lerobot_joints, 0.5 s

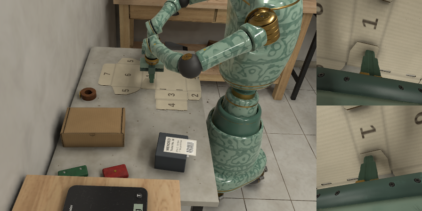R joints 75 23 -89 87 98 -87 1, 487 -60 22, 1 14 -99, 100 -1 1, 0. L joints 75 24 -88 88 99 -89 0, 486 69 25, -1 -14 -99, -100 0 1, 0. Torso joints 319. Base. Camera 475 1361 911, -2 -78 -63, -100 -1 5
{"right_j1.pos": 75.2, "right_j2.pos": 22.8, "right_j3.pos": -89.3, "right_j4.pos": 86.9, "right_j5.pos": 98.1, "right_j6.pos": -87.3, "right_j7.pos": 0.7, "right_grip.pos": 0, "left_j1.pos": 74.8, "left_j2.pos": 24.2, "left_j3.pos": -88.2, "left_j4.pos": 87.7, "left_j5.pos": 99.4, "left_j6.pos": -88.8, "left_j7.pos": 0.1, "left_grip.pos": 0, "t1.pos": 318.9, "forward.pos": 0.0, "left.pos": 0.0, "turn_left.pos": 0.0}

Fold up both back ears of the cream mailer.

{"right_j1.pos": 75.6, "right_j2.pos": 23.8, "right_j3.pos": -89.3, "right_j4.pos": 88.6, "right_j5.pos": 98.5, "right_j6.pos": -87.6, "right_j7.pos": 1.4, "right_grip.pos": 0, "left_j1.pos": 75.0, "left_j2.pos": 24.7, "left_j3.pos": -88.1, "left_j4.pos": 88.5, "left_j5.pos": 99.6, "left_j6.pos": -89.0, "left_j7.pos": 0.4, "left_grip.pos": 0, "t1.pos": 318.7, "forward.pos": -0.1, "left.pos": 0.1, "turn_left.pos": 0.0}
